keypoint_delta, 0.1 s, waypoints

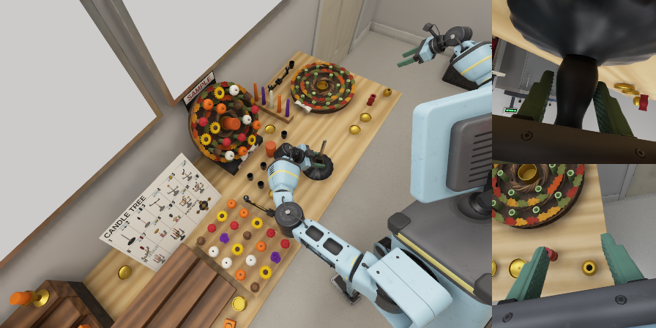R 632 879 960, -55 76 35, 55 1 83, 60. L 231 1054 550, 81 57 10, -12 0 99, 46. Base. Camera 1113, -9 88 46, 99 11 0

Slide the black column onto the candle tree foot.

R500500500500499500499498501 L500500501499500510501500486 B500500500
